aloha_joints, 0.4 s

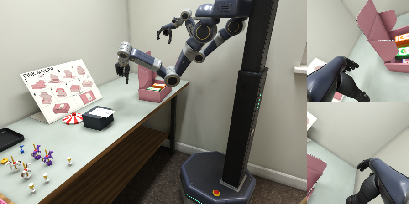R joints -6 51 -18 107 -1 -106 17, 541 -68 1145, 27 2 -96, 96 11 27, 83, tips 15 -2 125, 23 96 126, 6 96 125, -10 40 66, -22 39 60. L joints 15 38 31 87 26 -106 -67, 516 357 964, 13 -7 -99, -82 56 -14, 84, tips 15 3 126, 21 -95 127, 4 -97 125, -13 -97 122, -27 -95 107. Torso joints 622. Base. Camera -376 1157 1324, 59 -70 -41, -77 -64 -2
[0.265, 0.659, 0.537, 1.513, 0.461, -1.846, -1.161, 0.88, 0.015, 0.003, 0.126, 0.021, -0.095, 0.127, 0.004, -0.097, 0.125, -0.013, -0.097, 0.122, -0.027, -0.095, 0.107, -0.104, 0.894, -0.309, 1.874, -0.012, -1.847, 0.290, 0.86, 0.015, -0.002, 0.125, 0.023, 0.096, 0.126, 0.006, 0.096, 0.125, -0.010, 0.040, 0.066, -0.022, 0.039, 0.060, 0.622, 0.000, 0.000, 0.000]

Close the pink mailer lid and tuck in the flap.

[0.289, 0.745, 0.423, 1.255, 0.442, -1.911, -1.334, 0.83, 0.015, -0.003, 0.125, 0.021, -0.103, 0.125, 0.004, -0.089, 0.125, -0.013, -0.091, 0.122, -0.028, -0.092, 0.108, -0.300, 0.980, -0.360, 1.666, -0.045, -1.835, 0.419, 0.73, 0.015, 0.005, 0.124, 0.024, 0.089, 0.125, 0.006, 0.088, 0.125, -0.010, 0.040, 0.065, -0.021, 0.039, 0.059, 0.622, 0.000, 0.000, 0.000]
